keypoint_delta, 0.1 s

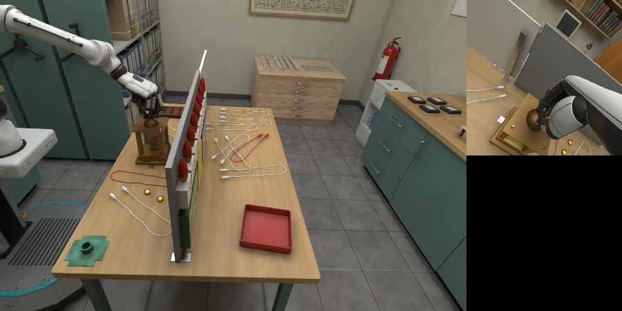R -328 536 1045, 3 100 2, 100 -3 4, 10, tips 21 50 176, 34 80 178, 8 82 177, -14 61 80, -31 60 72. Base. Camera 753, 3 57 82, 100 -6 0

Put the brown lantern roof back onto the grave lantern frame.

R500504501510500499490501498t502526490i497487495m500486493r500500500l501500500 B500500500
